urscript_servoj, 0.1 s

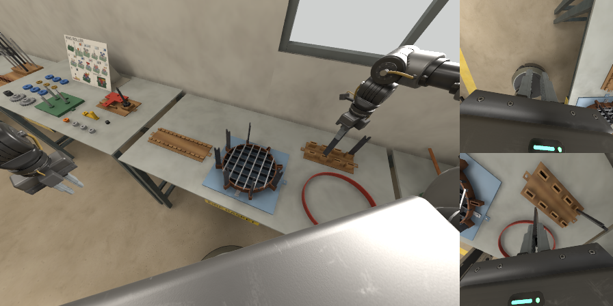R joints 112 71 -122 91 -78 7 -85, 447 -580 202, 0 0 -100, 23 -97 0, 6. L joints 113 55 -121 113 -74 7 1, 462 399 223, 0 0 -100, 59 -81 0, 18. Torso joints 786. Base. Head -15 53. Camera 122 -20 693, 58 -16 -80, -26 -97 0
servoj([1.9474, 1.2318, -2.1304, 1.5796, -1.3658, 0.1197, -1.4775]) # right
rq_move(242) # right
servoj([1.9719, 0.9632, -2.1199, 1.9727, -1.2861, 0.1266, 0.0245]) # left
rq_move(214) # left
set_torso([0.786])
set_base([0.000, 0.000, 0.0000])
set_head([-0.2623, 0.9248])

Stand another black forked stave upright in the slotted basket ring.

servoj([1.9067, 1.1696, -2.0887, 1.6156, -1.3572, 0.1193, -1.1862]) # right
rq_move(255) # right
servoj([1.9723, 0.9633, -2.1196, 1.9736, -1.2862, 0.1268, 0.0253]) # left
set_base([0.000, 0.000, 0.0001])
